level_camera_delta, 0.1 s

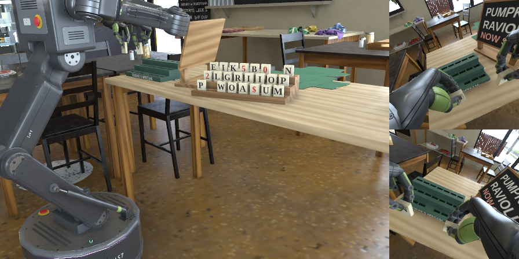R -264 152 1758, -22 94 25, 76 0 65, 7, tips 15 34 124, 24 55 126, 6 56 125, -10 42 56, -22 41 51. L -358 156 1866, 21 94 -26, -76 -1 -66, 7, tips 15 -37 124, 23 -59 125, 7 -58 125, -11 -43 56, -22 -42 51. Base. Camera 1127, -1 32 95, 100 4 0

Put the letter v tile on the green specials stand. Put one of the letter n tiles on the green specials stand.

R500500500500500500493t502518493i498490496m499491496r500499500l500500500 L500500500500500500493t501483494i499508497m499510495r500500500l500500500 B506534502
